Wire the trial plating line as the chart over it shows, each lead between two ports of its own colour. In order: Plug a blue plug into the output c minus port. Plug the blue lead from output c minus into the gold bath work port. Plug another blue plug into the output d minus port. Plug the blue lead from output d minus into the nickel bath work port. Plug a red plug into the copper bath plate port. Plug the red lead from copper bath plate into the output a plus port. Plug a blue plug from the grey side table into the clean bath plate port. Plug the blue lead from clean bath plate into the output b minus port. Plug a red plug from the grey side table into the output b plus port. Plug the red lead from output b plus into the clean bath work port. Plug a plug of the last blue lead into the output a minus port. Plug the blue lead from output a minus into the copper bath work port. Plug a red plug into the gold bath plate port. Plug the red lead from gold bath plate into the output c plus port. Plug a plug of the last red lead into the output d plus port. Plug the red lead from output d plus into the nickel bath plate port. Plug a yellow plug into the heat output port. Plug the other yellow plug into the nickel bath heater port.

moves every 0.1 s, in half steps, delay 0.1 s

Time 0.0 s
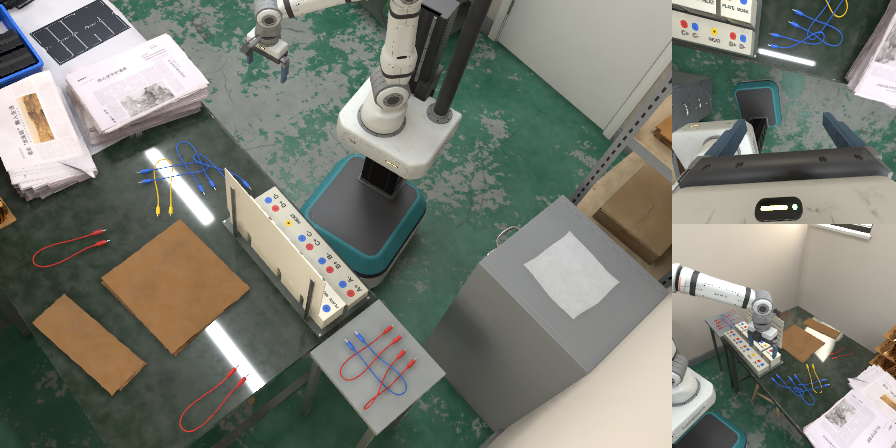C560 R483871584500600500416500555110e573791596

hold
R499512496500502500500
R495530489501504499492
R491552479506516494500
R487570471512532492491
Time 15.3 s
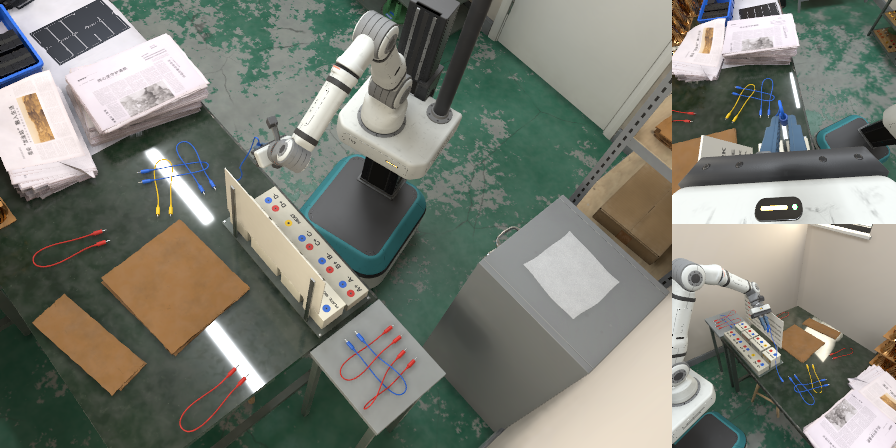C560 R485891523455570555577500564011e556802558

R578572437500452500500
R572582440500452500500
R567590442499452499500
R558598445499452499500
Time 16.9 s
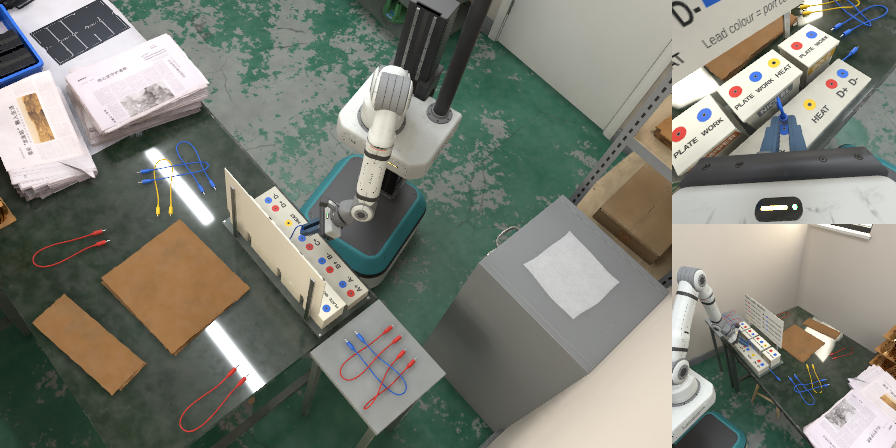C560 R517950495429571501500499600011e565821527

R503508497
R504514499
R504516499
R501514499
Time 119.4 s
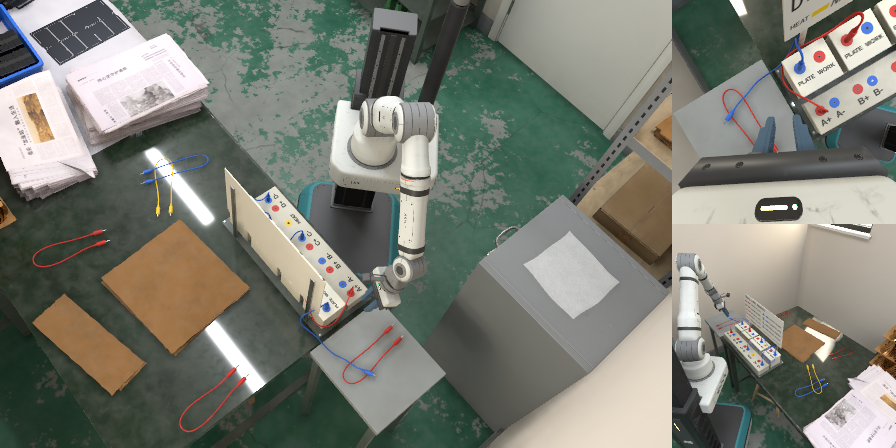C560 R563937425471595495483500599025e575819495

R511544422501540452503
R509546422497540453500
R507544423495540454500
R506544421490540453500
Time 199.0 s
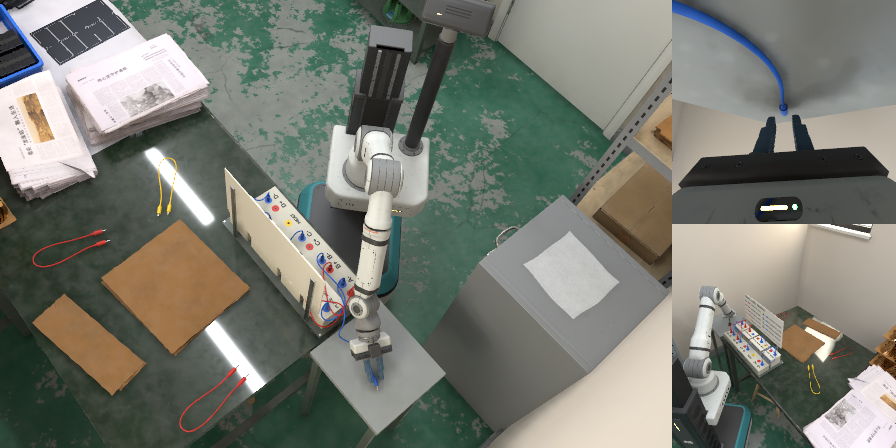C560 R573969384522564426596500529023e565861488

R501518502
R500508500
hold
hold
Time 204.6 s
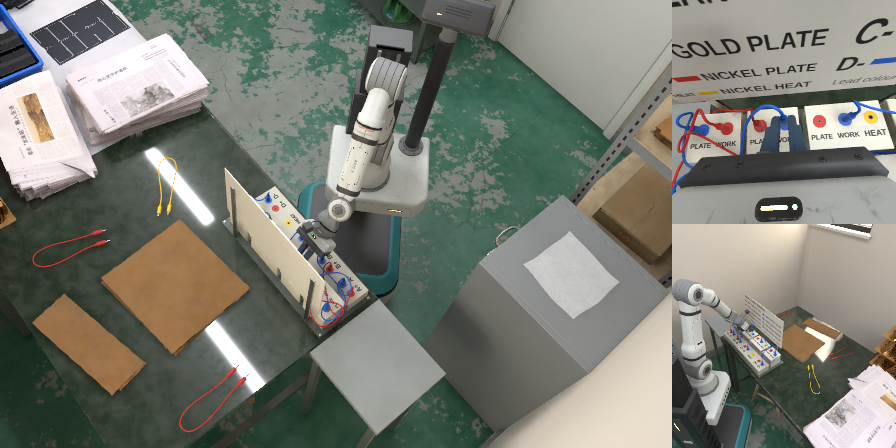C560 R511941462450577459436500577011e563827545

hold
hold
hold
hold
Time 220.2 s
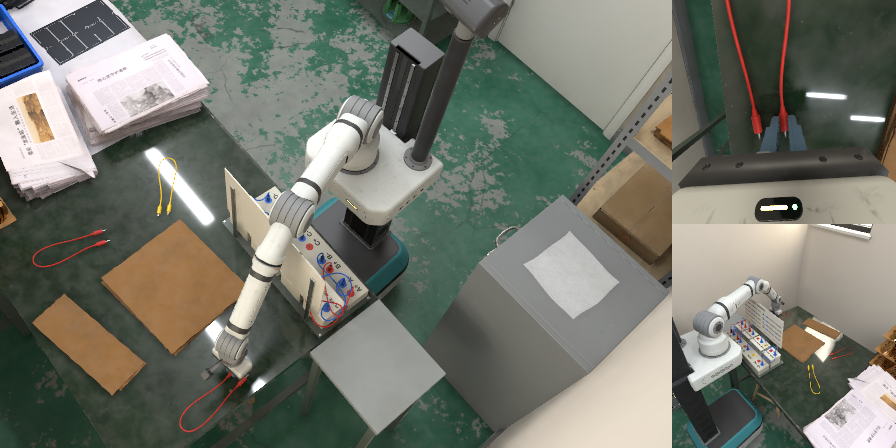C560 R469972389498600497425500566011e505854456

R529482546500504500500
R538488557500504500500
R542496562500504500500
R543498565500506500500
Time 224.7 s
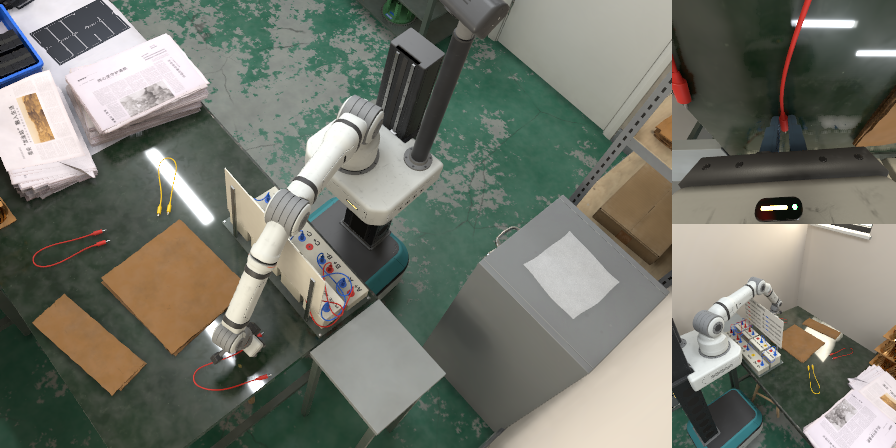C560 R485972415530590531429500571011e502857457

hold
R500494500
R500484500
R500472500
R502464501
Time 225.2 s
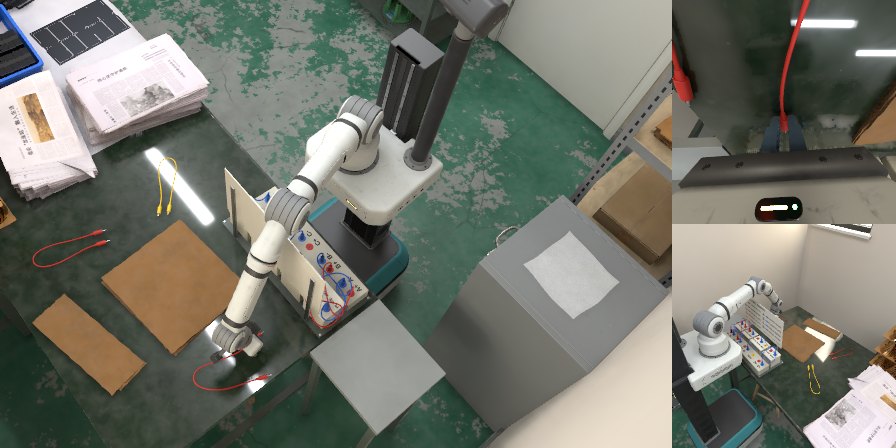C560 R485970415530590531429500571011e502854457

R502466501
R500470500
R500484500
R500492500
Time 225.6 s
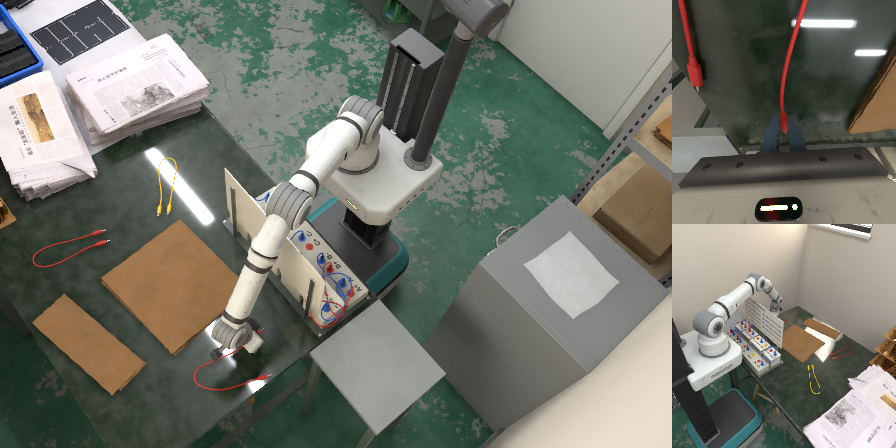C560 R485964415530590531429500571011e503849458

hold
hold
R498490499
R498476496
R498458492
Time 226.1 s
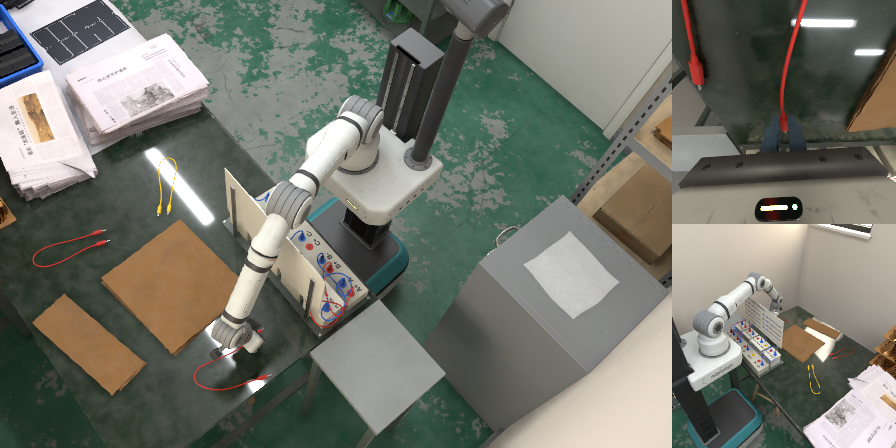C560 R485963415530590531429500571011e503848458

R498448489499500502500
R497440486499502502500
R497436486499504502500
R497426483496504502500
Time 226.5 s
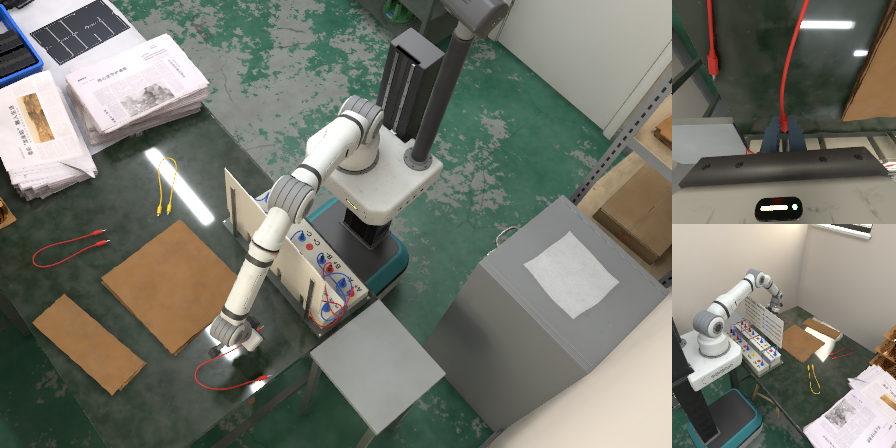C560 R485952412530591530430500571011e504841459

R498414482496504502500
R497398476498506503500
R496388473498508503500
R496380473497508505500
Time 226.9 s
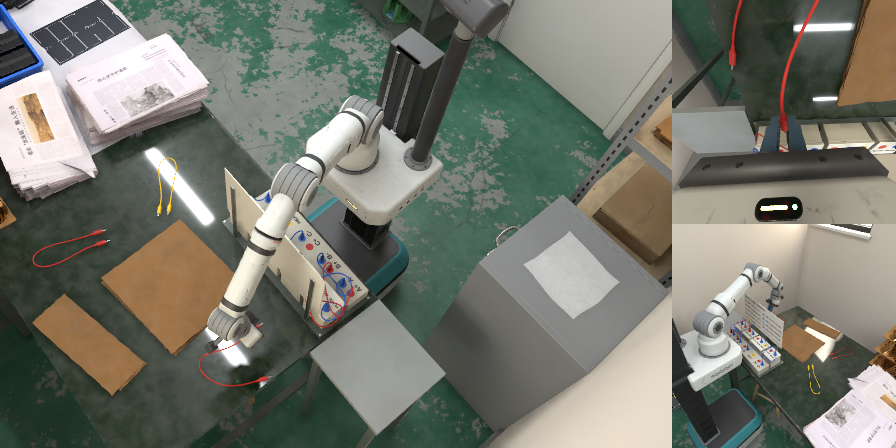C560 R484933408529592527433500574011e507830463

R497376476495508504500
R497378479494508505500
R498386482496510507500
R498394484497510505500
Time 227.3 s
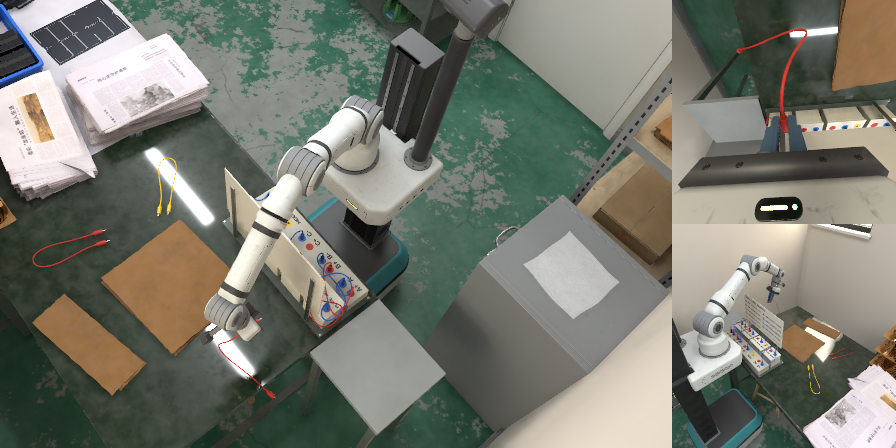C560 R483909403527594521437500578011e510818467

R497402486497508505500
R497408486497508505500
R499410487497508505500
R500414493497506505500
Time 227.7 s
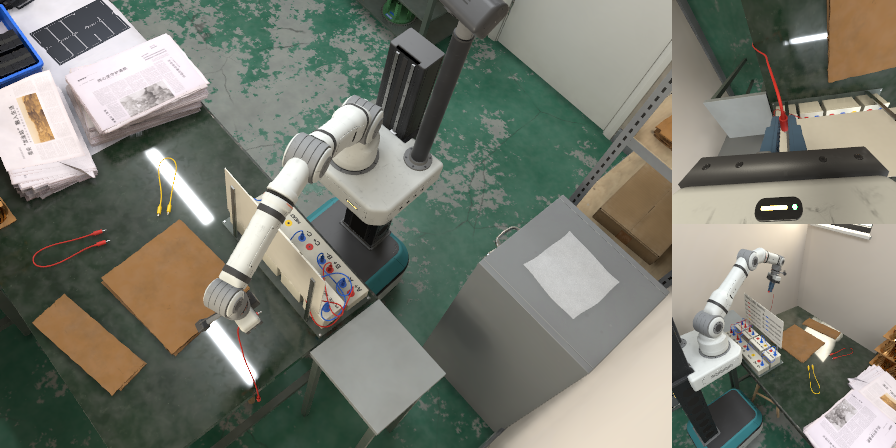C560 R483889400524595517442500582011e512813470

R501418496497506505500
R502424501497506505500
R499428504497506505500
R492436519497506505500
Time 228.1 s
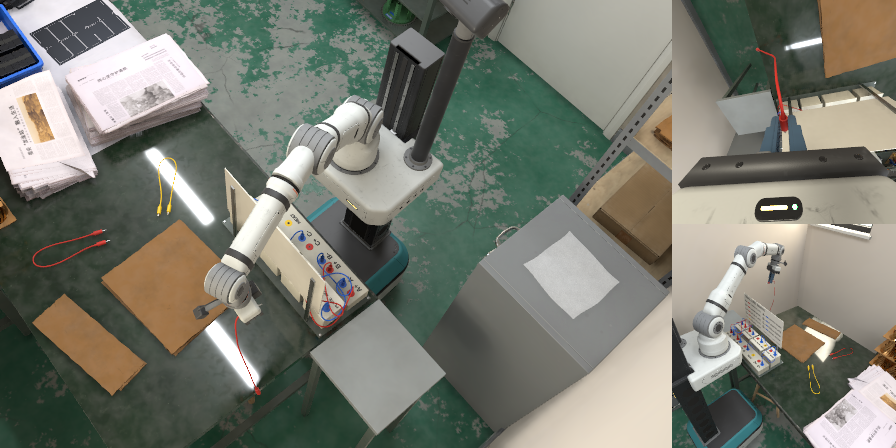C560 R483872399521597514446500584011e514807474

R483442536497508505500
R475452551497508505500
R473458557498508506500
R472460559498508506500
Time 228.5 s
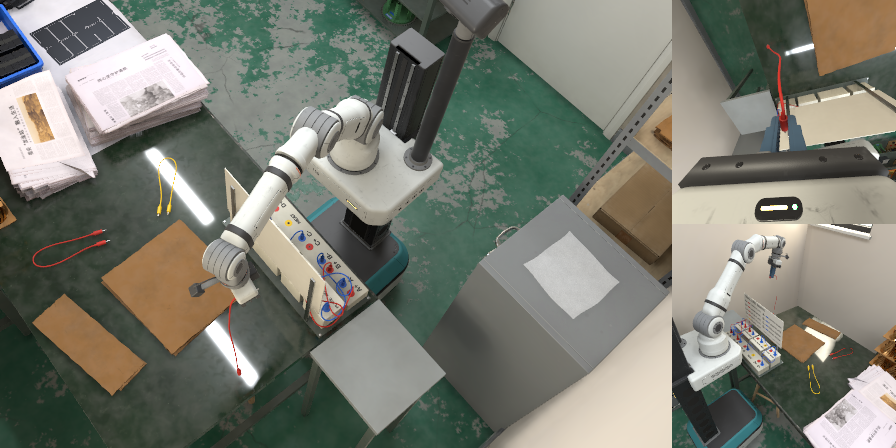C560 R479861407519598510450500587011e516798482

R468460561498508506500
R460462577496510507500
R450468592497510508500
R441478605496510509500
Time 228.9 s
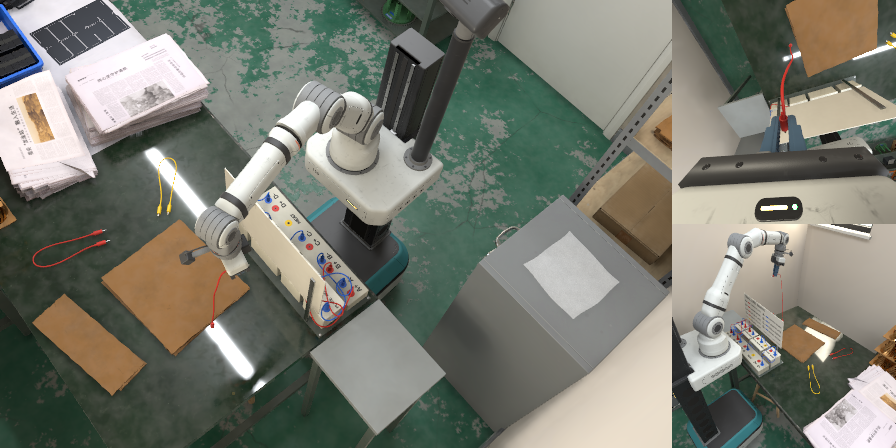C560 R472854421515599507456500590011e517788495

R439488608496510509500
R438494610497512508500
R438496610499512509500
R433498609499510509500
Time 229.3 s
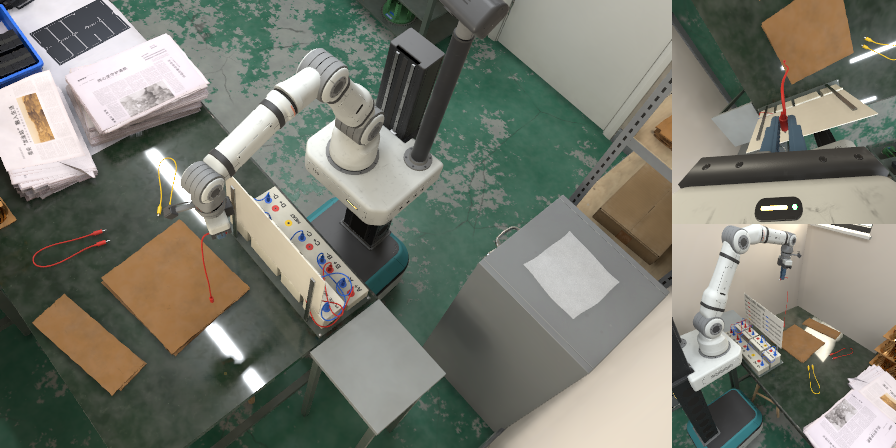C560 R459851443510599503463501593011e518781509

R433500609498510511500
R435502610498512511500
R436506609499512509500
R435506610499510509500
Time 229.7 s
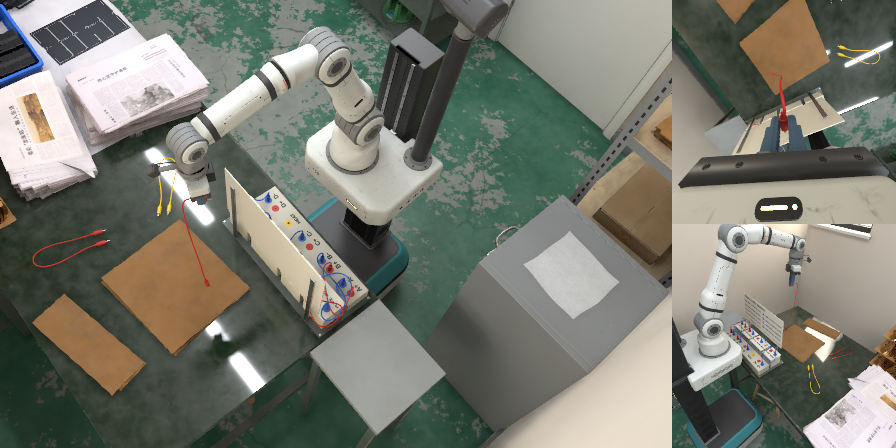C560 R445851465503600500471501596011e518777520

R435508610499510509500
R436506612498510511500
R439506611498512511500
R441508612500512510500
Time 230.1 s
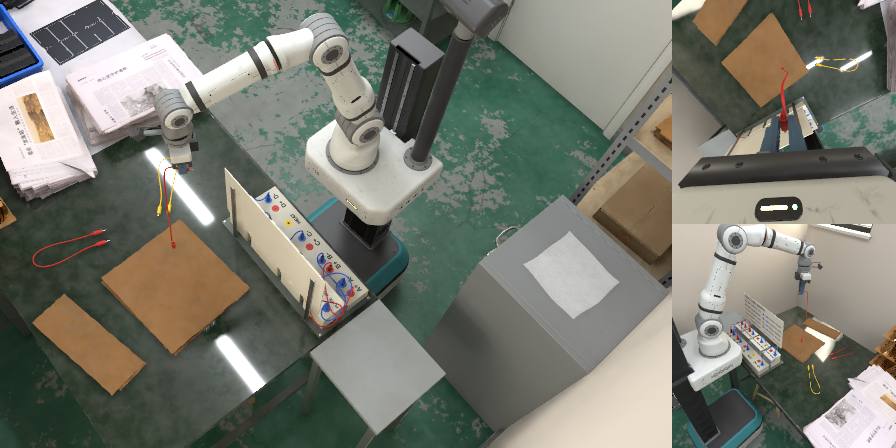C560 R432853488497600498478501597011e516776528

R447512614500510510500
R462514617500510510500
R475516619499512509500
R485516618499512509500
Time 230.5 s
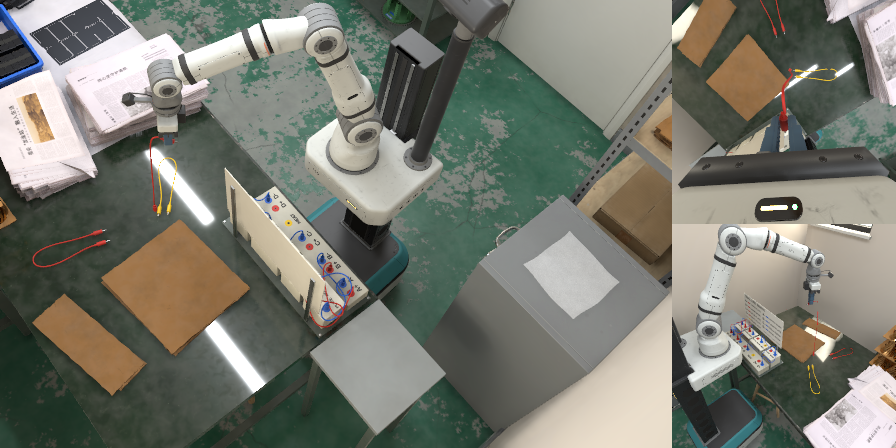C560 R422856511490600498485500599011e516776535

R487516615500510510500
R492518615500510510500
R496522616502510508500
R509530615501508506500
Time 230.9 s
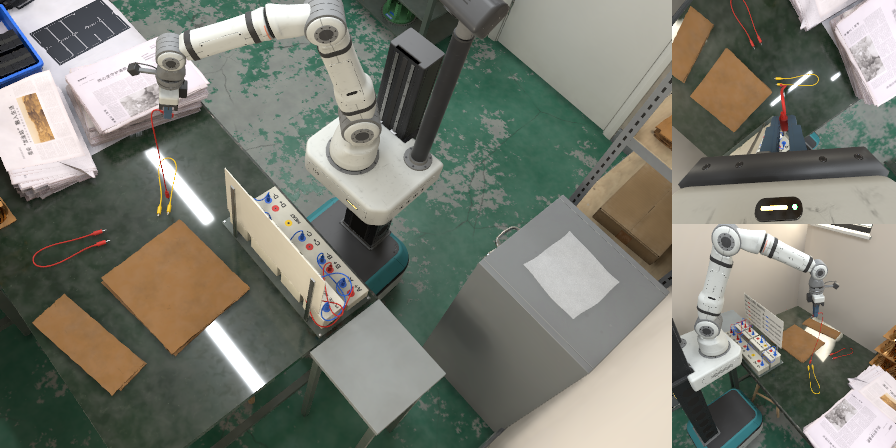C560 R419859535484599498493501600011e518774542

R520534610501506506500
R526532597501506506500
R526528586501506506500
R522522571502506504500
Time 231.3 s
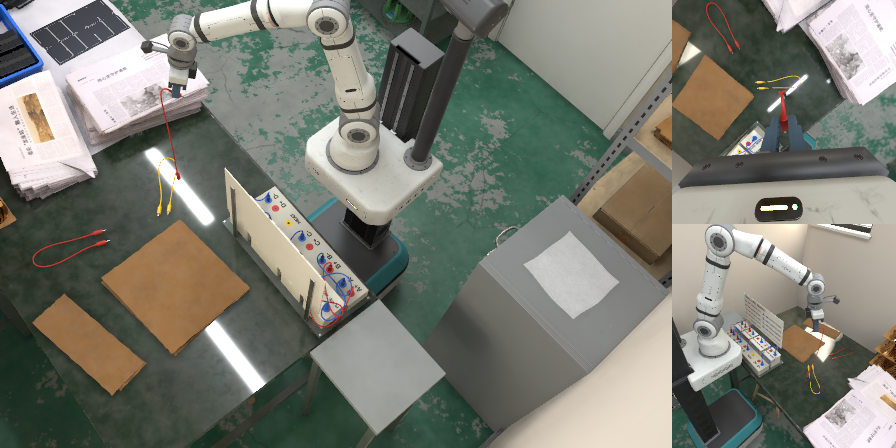C560 R423866557480598499498501600011e521774548

R519518561501504503500
R517520553
R517524550501502503500
R513524538502502501500
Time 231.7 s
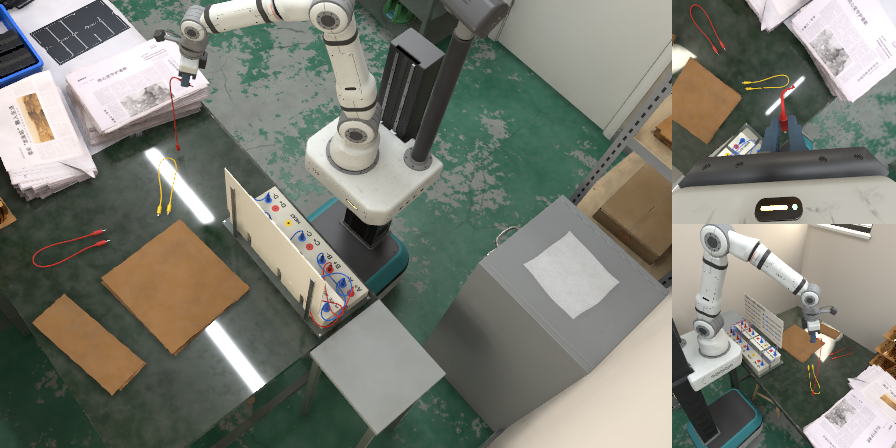C560 R426870569478597499500501600011e522773551

R508516524
R505508511
hold
hold
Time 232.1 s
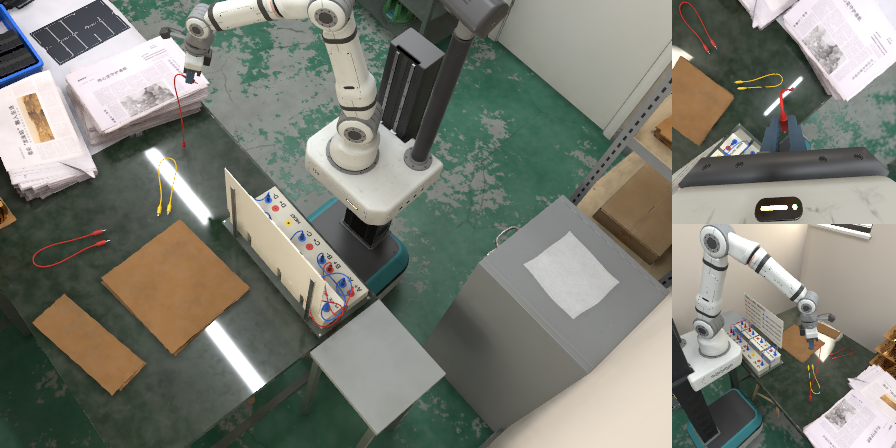C560 R428874574477597500501500600011e522774552

R500500500
hold
hold
hold
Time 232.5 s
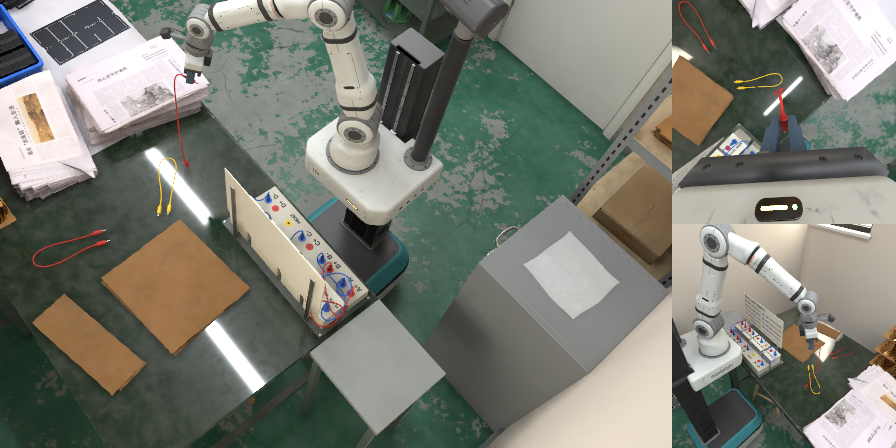C560 R428874574477597500501500600011e522774552

hold
hold
hold
hold
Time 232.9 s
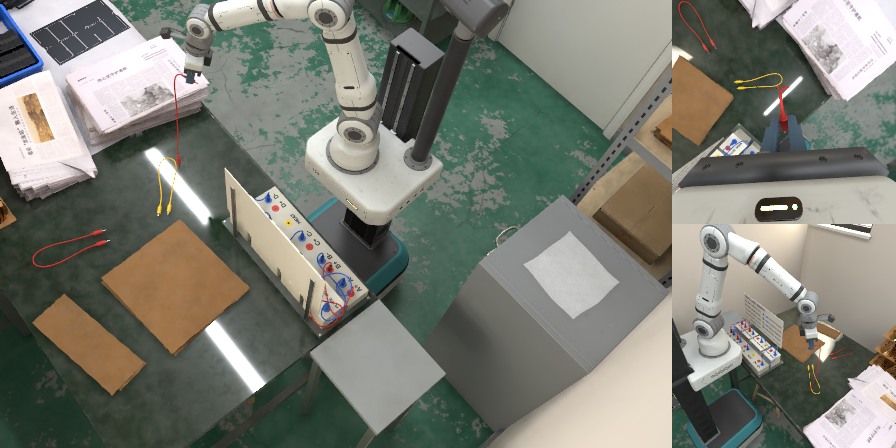C560 R428874574477597500501500600011e522774552

hold
hold
hold
hold
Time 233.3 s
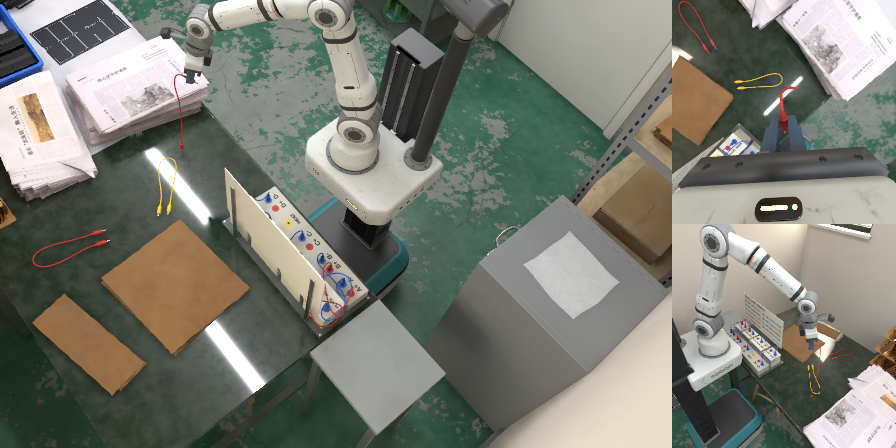C560 R428874574477597500501500600011e522774552

hold
hold
hold
hold
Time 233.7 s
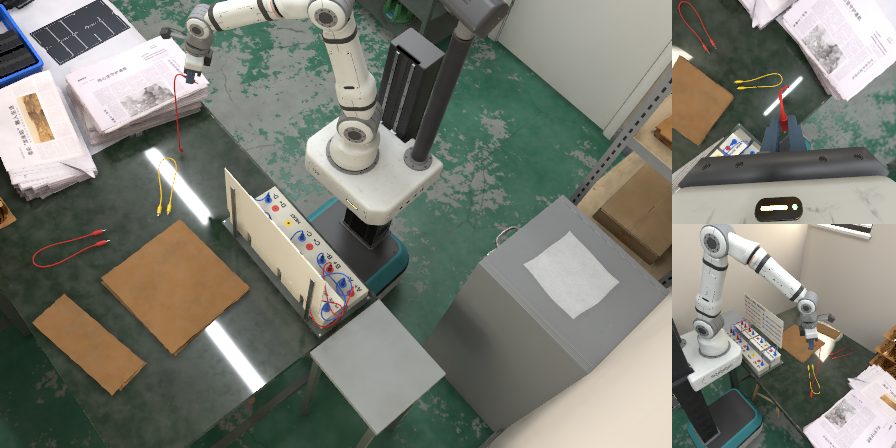C560 R428874574477597500501500600011e522774552

hold
hold
hold
hold
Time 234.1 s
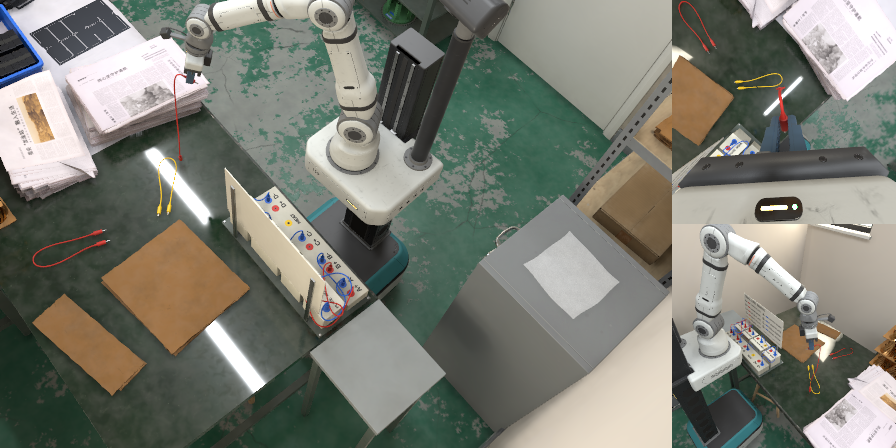C560 R428874574477597500501500600011e522774552

hold
hold
hold
hold
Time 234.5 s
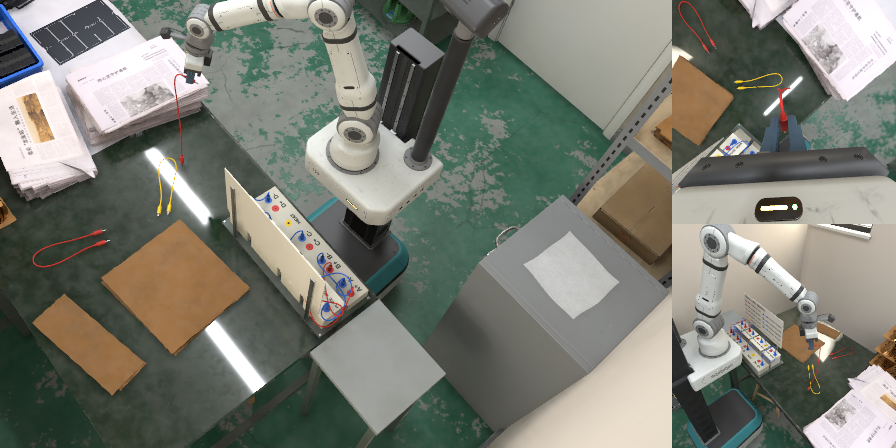C560 R428874574477597500501500600011e522774552

hold
hold
hold
hold
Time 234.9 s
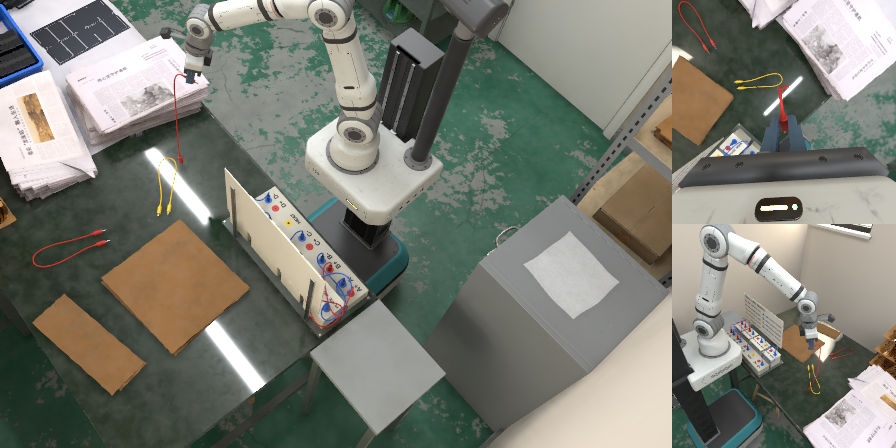C560 R428874574477597500501500600011e522774552

hold
hold
hold
R501498503
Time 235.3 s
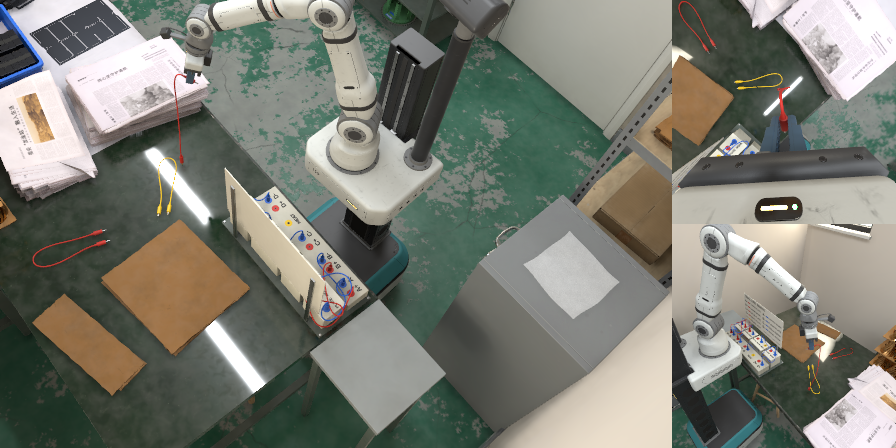C560 R428874574477597500501500600011e522774552

B500500501
B500500502
R500500500 B500500503
B499500504
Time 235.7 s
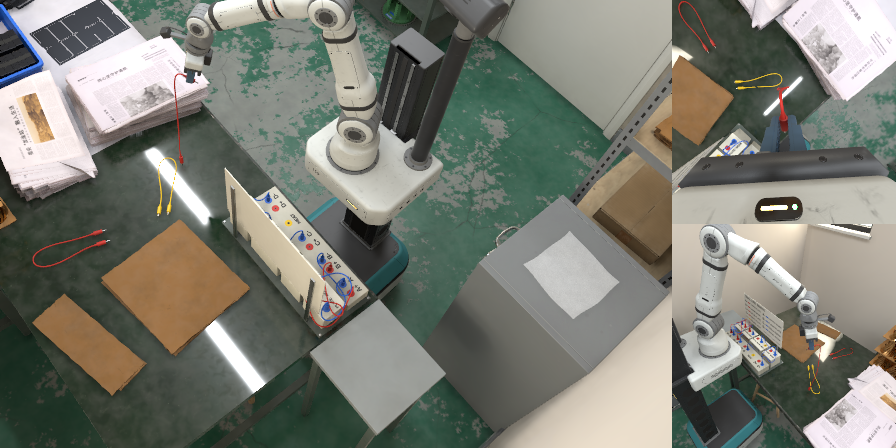C560 R428873574477597500501500600011e522774552

B499500506
R499500502 B499500508
R497500501500502500500 B500500510
R499500502 B499500510
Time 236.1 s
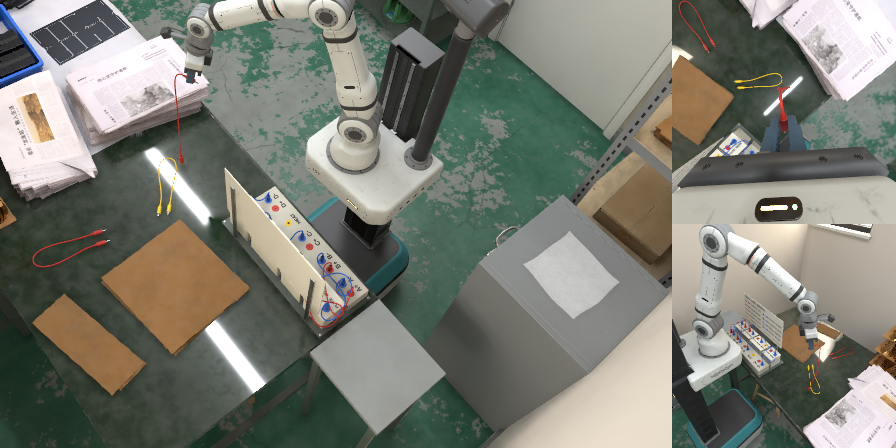C560 R428873574477597500500500600011e522774552

R499500504 B499500511
R503500509500502500500 B499500511
R502500511 B499500512
R499500509500502500500 B499500513
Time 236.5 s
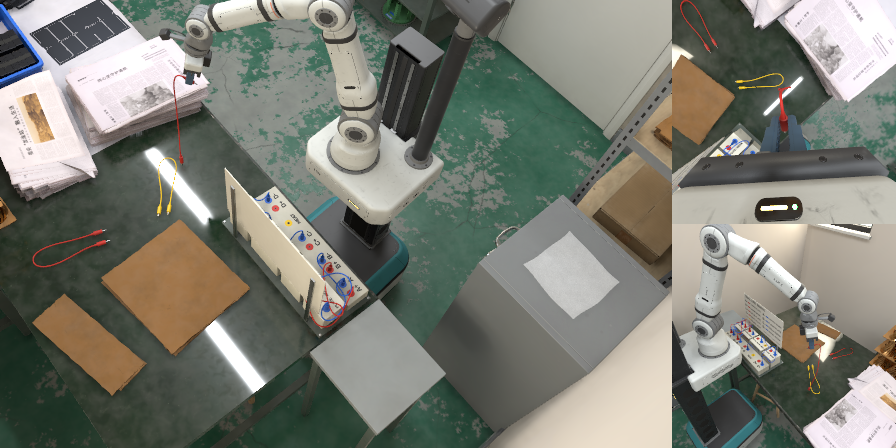C560 R428873573477597500500500600011e522774552

R500500510500502500500 B499500514
R502500511500504500500 B499500515
R502500511 B498500516
R499500512500504500500 B498500518
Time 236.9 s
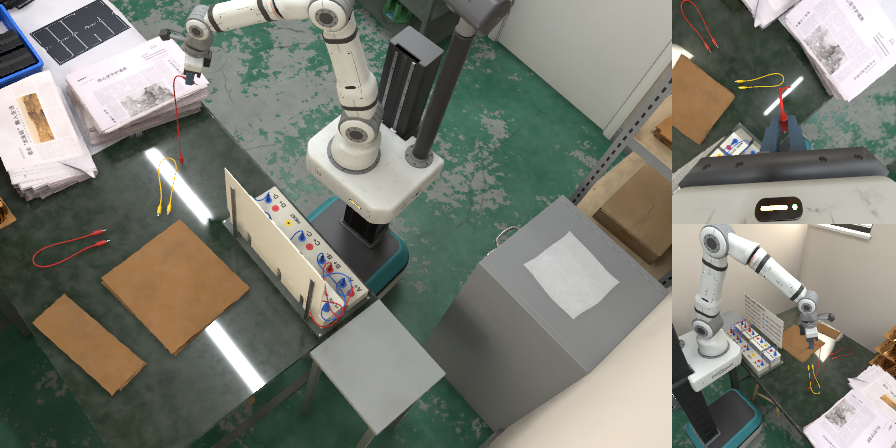C560 R428874572477597500500500600011e522774552

R499500514 B499500518
R501500516500504500500 B499500519
R501500516500504500500 B498500520
R501498518500504500500 B498500521
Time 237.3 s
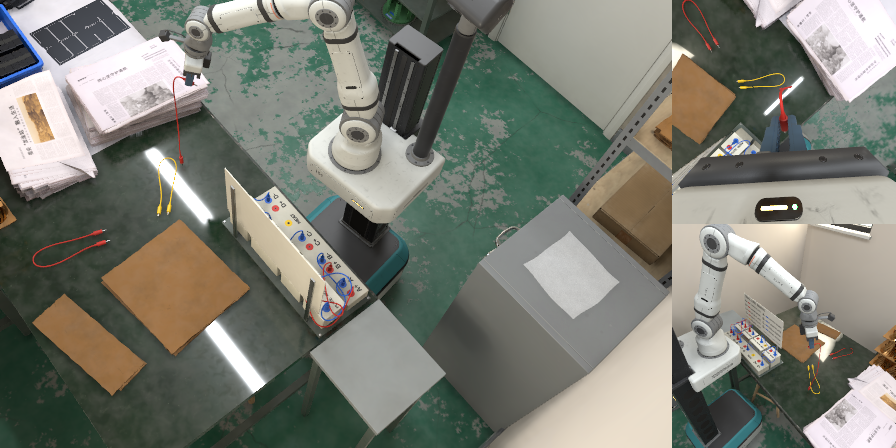C560 R428874571477597500499500600011e522774552

R499498520500504500500 B498501521
R500500518500506500500 B498501522
R502500520500506500500 B498501523
R502500523500506500500 B498501524
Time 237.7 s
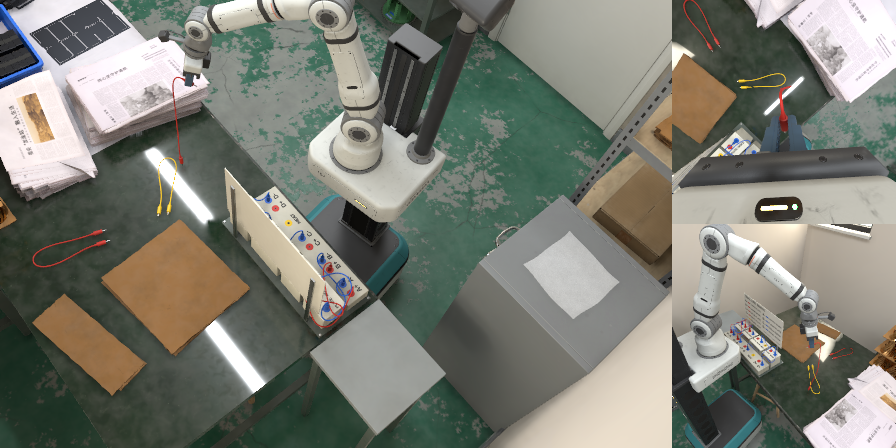C560 R428873571478597499499500600011e522774552

R500500521500506500500 B498501525
R501500523500506500500 B498501526
R501500525500506500500 B497501527
R502500524 B497501528
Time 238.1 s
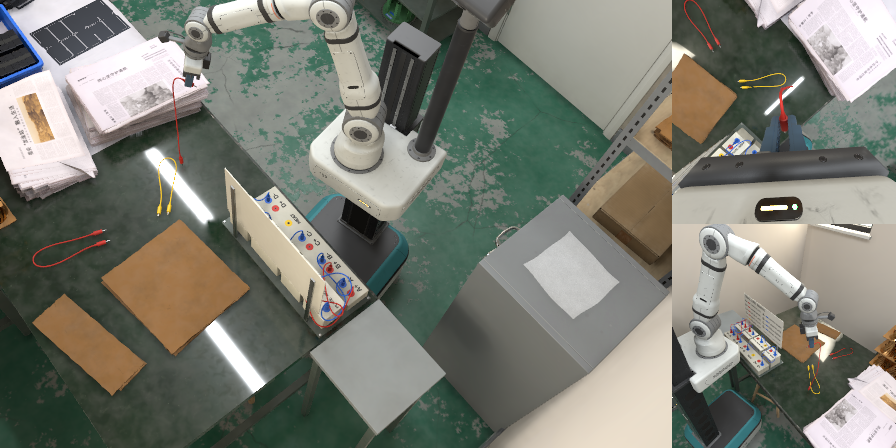C560 R427873570478597499499500600011e522775552

R501500525500506500500 B497501529
R499500524501506501500 B498501530
R500500525501508501500 B497501531
R503500528500506500500 B497501532
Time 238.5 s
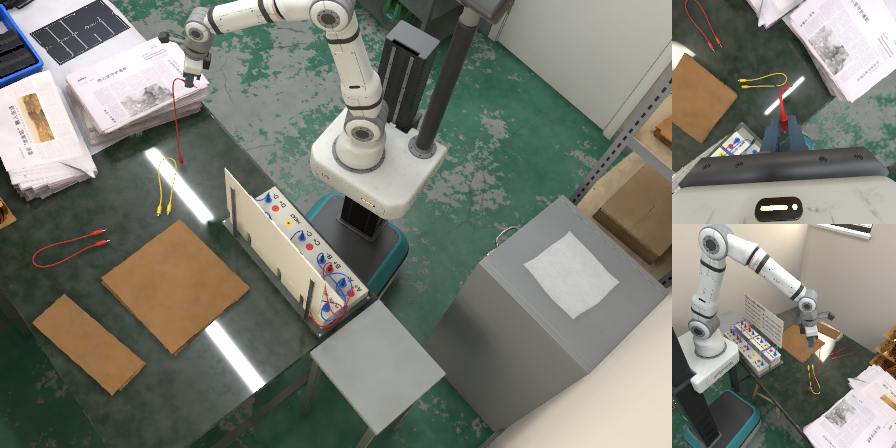C560 R427874570477597499498500600011e523775552

R501498530500506500500 B497501532
R500498530500508500500 B497501533
R500500530500508500500 B497501534
R501502531500508500500 B497501534
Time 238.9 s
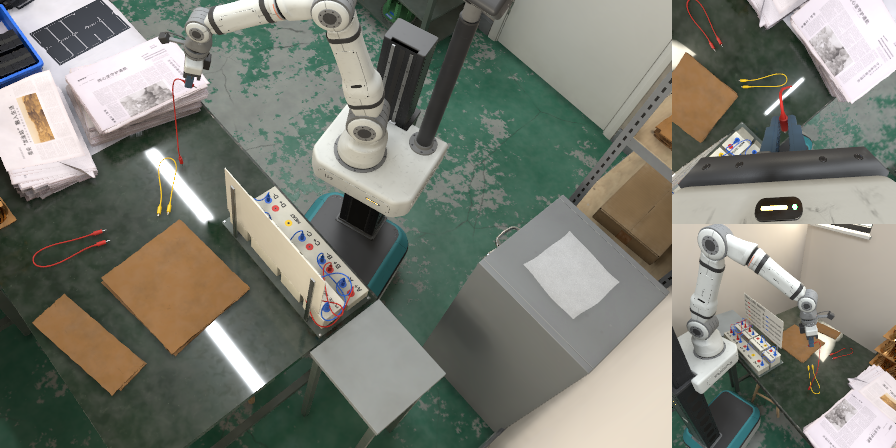C560 R428873569477597499497500600011e523775553

R500500534500508500500 B497501534
R501500533500508500500 B497501536
R501500533502508499500 B497501537
R501500534502508499500 B497500537
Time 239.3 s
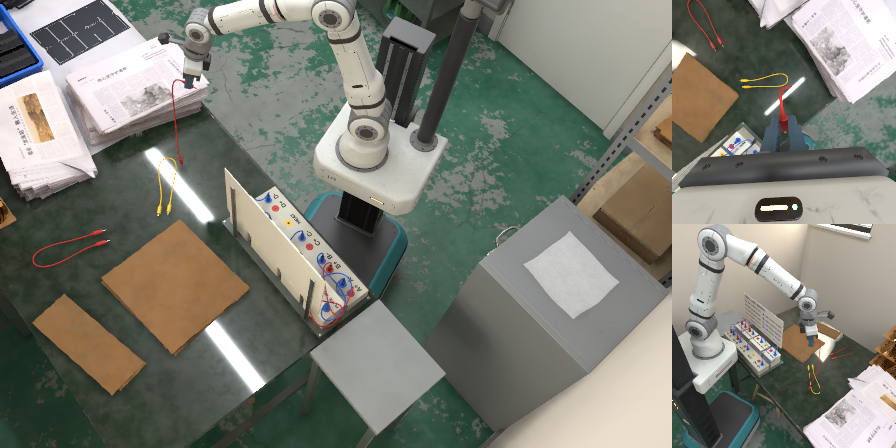C560 R428873569477597499497501600011e523776553

R501500534500508500500 B496500537
R501500536500510500500 B496500538
R501500536500510500500 B496500539
R500500536500508500500 B496500540
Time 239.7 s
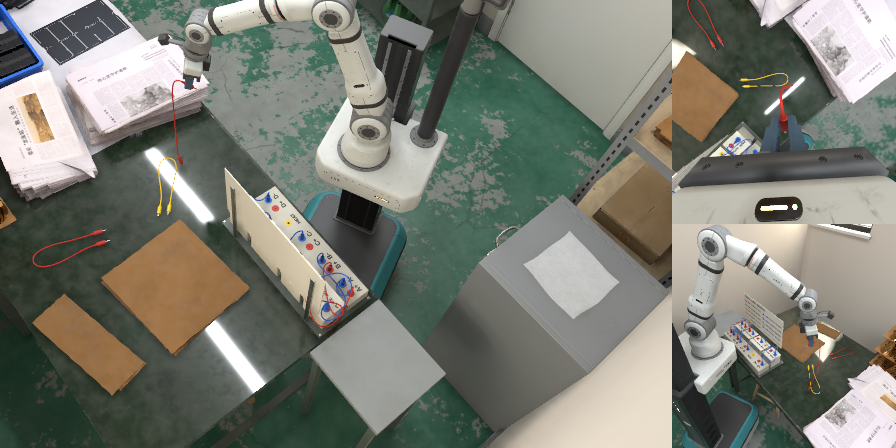C560 R428873568478597499497500600011e524776554

R502500537500508500500 B496500540
R501500539500510500500 B496500540
R501500541501510502500 B497500539
R501500541500510500500 B497500540
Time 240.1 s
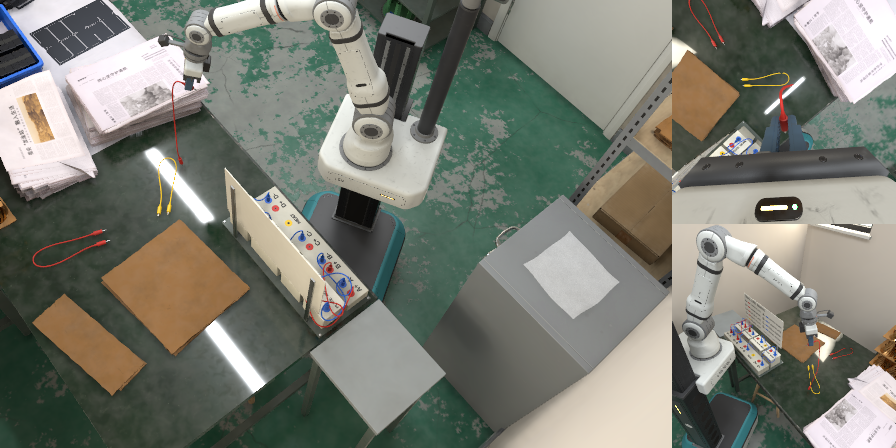C560 R428873567478597499496500600011e525776554

R500500541500510500500 B497499540
R499500541500510500500 B496499540
R500500543500510500500 B496499541
R502498539500510500500 B496499542
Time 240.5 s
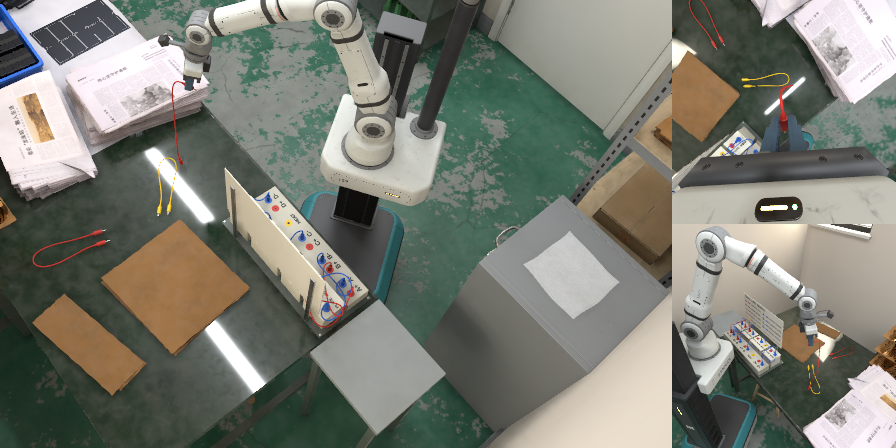C560 R428874567477597499496501600011e525777555

R501500539502510499500 B496499542
R501500541502510499500 B496498542
R500500546500510500500 B496498542
R500498543501510502500 B496498542
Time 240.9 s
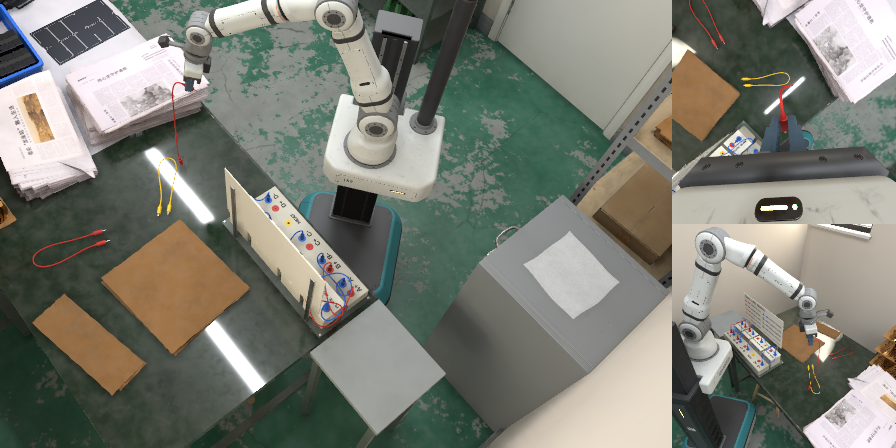C560 R428874567478598499496500600011e525777556

R499500543501512502500 B496497541
R499500545500512500500 B496497542
R501500546500510500500 B496497541
R501500544500510500500 B496497542
